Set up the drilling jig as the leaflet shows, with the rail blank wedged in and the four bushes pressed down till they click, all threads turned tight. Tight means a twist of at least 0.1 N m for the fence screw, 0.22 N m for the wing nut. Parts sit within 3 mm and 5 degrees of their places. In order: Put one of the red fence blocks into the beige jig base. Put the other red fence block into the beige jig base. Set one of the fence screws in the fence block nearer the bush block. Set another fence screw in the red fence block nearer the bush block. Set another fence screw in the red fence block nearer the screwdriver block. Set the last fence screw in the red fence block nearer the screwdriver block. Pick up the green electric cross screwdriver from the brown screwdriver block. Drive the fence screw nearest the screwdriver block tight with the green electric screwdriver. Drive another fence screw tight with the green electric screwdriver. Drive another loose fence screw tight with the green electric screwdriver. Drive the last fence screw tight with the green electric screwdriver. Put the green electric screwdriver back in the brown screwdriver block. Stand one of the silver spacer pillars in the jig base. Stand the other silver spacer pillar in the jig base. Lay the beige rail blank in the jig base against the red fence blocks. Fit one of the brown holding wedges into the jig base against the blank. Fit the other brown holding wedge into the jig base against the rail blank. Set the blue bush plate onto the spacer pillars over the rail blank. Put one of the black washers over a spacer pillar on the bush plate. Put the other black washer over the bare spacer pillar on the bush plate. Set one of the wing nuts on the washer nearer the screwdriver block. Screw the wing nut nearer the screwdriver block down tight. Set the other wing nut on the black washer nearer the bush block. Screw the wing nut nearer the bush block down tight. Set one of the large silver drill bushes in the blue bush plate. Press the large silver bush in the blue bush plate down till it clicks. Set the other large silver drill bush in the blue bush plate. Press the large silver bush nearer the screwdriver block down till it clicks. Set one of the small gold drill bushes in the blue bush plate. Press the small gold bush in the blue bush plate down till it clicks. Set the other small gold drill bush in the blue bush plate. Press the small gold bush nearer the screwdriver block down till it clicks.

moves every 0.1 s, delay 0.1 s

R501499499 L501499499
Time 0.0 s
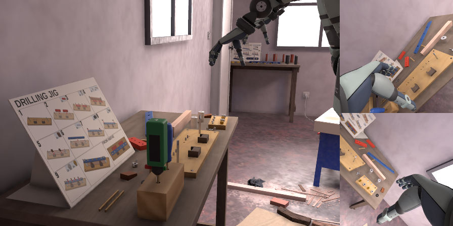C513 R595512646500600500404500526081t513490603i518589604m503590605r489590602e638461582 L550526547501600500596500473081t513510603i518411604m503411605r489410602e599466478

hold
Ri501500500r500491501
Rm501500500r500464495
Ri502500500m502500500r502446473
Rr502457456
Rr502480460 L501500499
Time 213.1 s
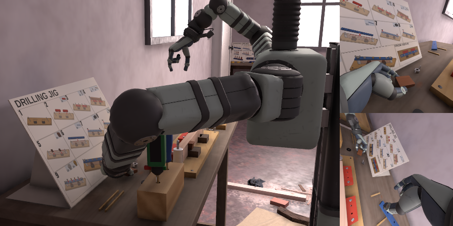C513 R510533578500600500403500475026t513513604i513566605m505536562r492534555e590506600 L471597494542563565584502445014t513480604i512443605m505463555r491466549e491533392

L503467504490510509500m500499498r500499498
L505465507489511510500
L507465510490511511500e499468512
L509467512490511512500e499470515
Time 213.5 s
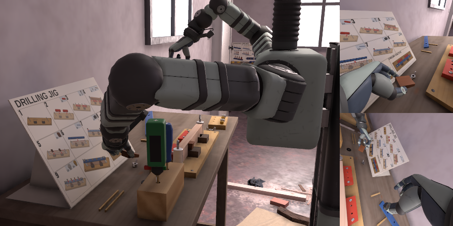C513 R510533578500600500403500475026t513513604i513566605m505536562r492534555e590506600 L472583496541577549574504433015t513480604i512443605m505462553r491465547e490519394

L512470514491512512500
L515472517491512512500
L518477520492511513500
L520481523493511513500
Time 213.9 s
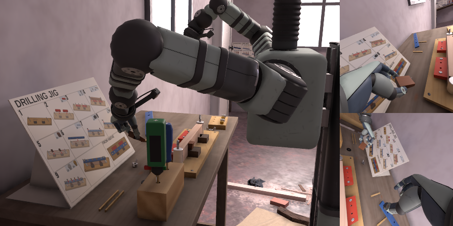C513 R510533578500600500403500475026t513513604i513566605m505536562r492534555e590506600 L477572503532589531560506420015t513480604i512443605m505462553r491465547e490505401

L521487524493511513500
L522493525494511513500
L519500521495509512500
L514506515496508510500
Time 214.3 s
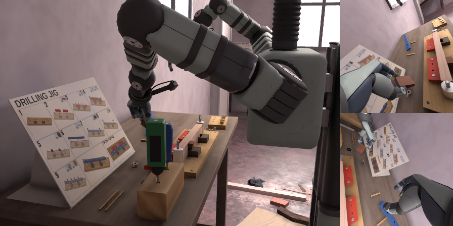C513 R510533578500600500403500475026t513513604i513566605m505536562r492534555e590506600 L486568513517597518545509411015t513480604i512443605m505462553r491465547e491495415

L509506508498505507500
L504503502500502503500
hold
hold
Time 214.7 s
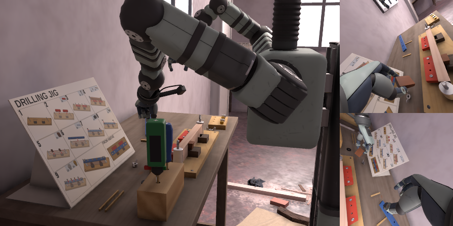C513 R510533578500600500403500475026t513513604i513566605m505536562r492534555e590506600 L489570516510598515539510408015t513480604i512443605m505462553r491465547e491492423

hold
hold
B499499500
B497492500
B492480500
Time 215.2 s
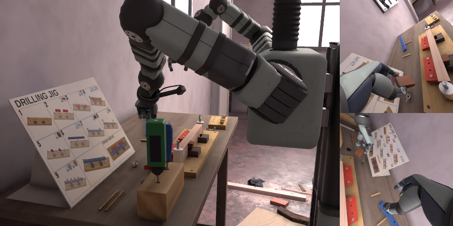C513 R510533578500600500403500475026t513513604i513566605m505536562r492534555e590506600 L489570516510598515539510408015t513480604i512443605m505462553r491465547e491493423

B486467500
B482456500
B480450500
B479448500
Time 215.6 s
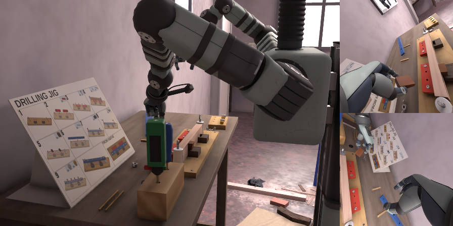C513 R518533588500600501403500475026t513513604i513566605m505536562r492534555e599507611 L497570526511598516539510408015t513480604i512443605m505462553r491465547e500492434

B479451500
L498500497500500500500 B482458500
L499500496 B487468500
B493481499
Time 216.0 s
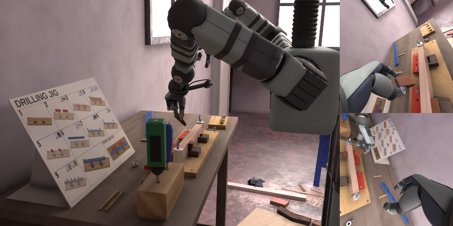C513 R533533608500600500403500475026t513513604i513566605m505536562r492534555e613506629 L512570546510598515538510408015t513480604i512443605m505462553r491465547e514493452

hold
L498500496
hold
hold
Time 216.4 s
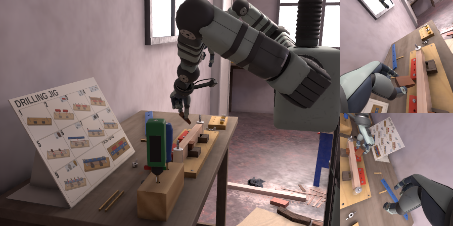C513 R535533612500600500403500475026t513513604i513566605m505536562r492534555e616506633 L514570550510598515538510408015t513480604i512443605m505462553r491465547e517493456

hold
hold
hold
hold
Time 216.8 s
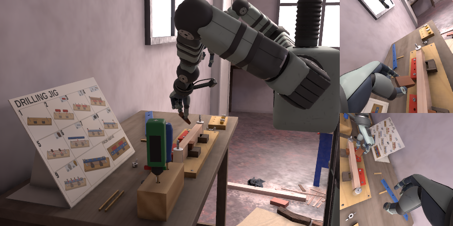C513 R536533611500600500403500475026t513513604i513566605m505536562r492534555e616506633 L515570549510598515538510408015t513480604i512443605m505462553r491465547e517492456

hold
hold
L505496503499503504500
L508493507498506508500
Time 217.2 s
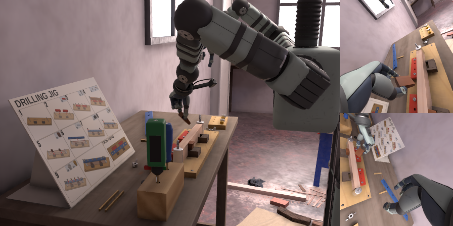C513 R535533611500600500403500475026t513513604i513566605m505536562r492534555e616506633 L514570549510598515538510408015t513480604i512443605m505462553r491465547e517492456

L512494512497508511500
L516498515497510514500
L517501517498511515500
L517504517499511515500
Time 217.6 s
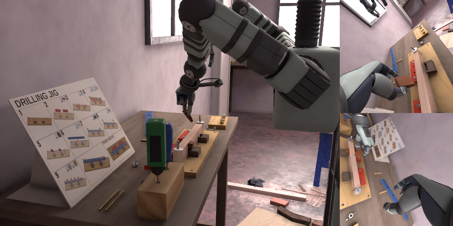C513 R536533612500600500403500475026t513513604i513566605m505536562r492534555e616506633 L519568554496599511526511404015t513480604i512443605m505462553r491465547e520488464

L516506516500511516500
L516507515500512516500
L516509515501512516500
L516512514502511515500
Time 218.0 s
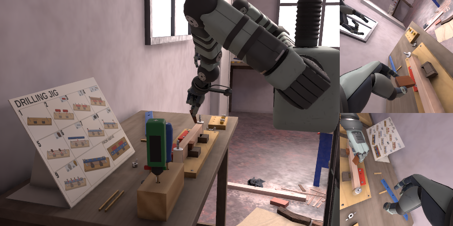C513 R536533612500600500403500475026t513513604i513566605m505536562r492534555e616506633 L525571562475596513506515401015t513480604i512443605m505462553r491465547e523486476

L514515512502511515500
L512517510503511515500
L509517508504510514500e494519516
L507517504504509512500
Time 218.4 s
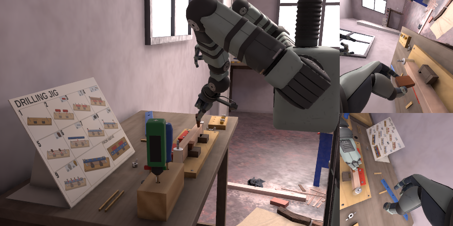C513 R536533612500600500403500475026t513513604i513566605m505536562r492534555e616506633 L530577568457587522485517403015t513480604i512443605m505462553r491465547e524489486

L504515501503507508500
L502512499502504505500
L501506499
L501501499500500501500
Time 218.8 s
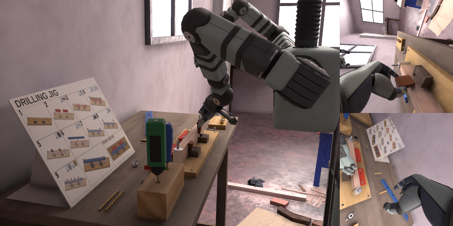C513 R535533611500600500403500475026t513513604i513566605m505536562r492534555e616506633 L532583570449580530474519405015t513480604i512443605m505462553r491465547e521496490

hold
hold
hold
hold
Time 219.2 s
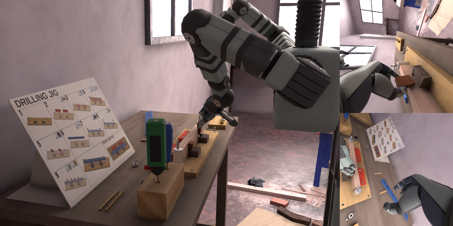C513 R536533612500600500403500475026t513513604i513566605m505536562r492534555e616506633 L532584570448579531473519406015t513480604i512443605m505462553r491465547e522497490

hold
L501501499501501502500
L503502499503503504500
L504504499503503505500
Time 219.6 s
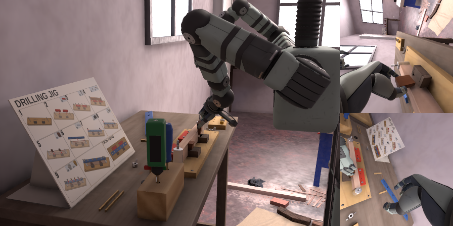C513 R536533612500600500403500475026t513513604i513566605m505536562r492534555e616506633 L532584570447579531472519406015t513480604i512443605m505462553r491465547e521497490

L502504499
L501503499
L501503498500501500500
L501503497
